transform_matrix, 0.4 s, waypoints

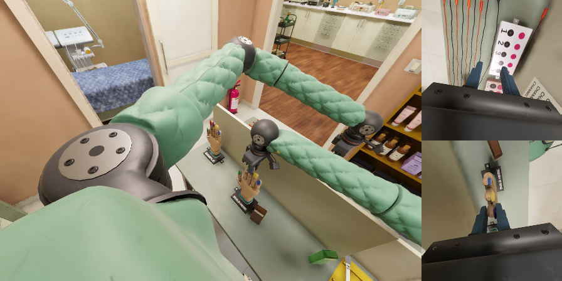R 488 278 1090, 0 0 -100, -100 0 0, 18. L 812 101 1082, 0 0 -100, -100 1 0, 38. Base. Head 53 46. Camera 116 68 1674, 41 55 -73, 80 -60 -1
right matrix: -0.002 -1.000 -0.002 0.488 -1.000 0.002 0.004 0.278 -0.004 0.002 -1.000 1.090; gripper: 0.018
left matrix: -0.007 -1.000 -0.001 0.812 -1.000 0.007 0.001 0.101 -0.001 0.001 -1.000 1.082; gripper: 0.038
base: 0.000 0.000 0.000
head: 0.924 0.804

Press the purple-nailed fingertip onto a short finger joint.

right matrix: -0.002 -1.000 -0.002 0.488 -1.000 0.002 0.003 0.279 -0.003 0.002 -1.000 1.089; gripper: 0.000
left matrix: -0.007 -1.000 -0.002 0.812 -1.000 0.007 0.000 0.103 0.000 0.002 -1.000 1.081
head: 0.923 0.802
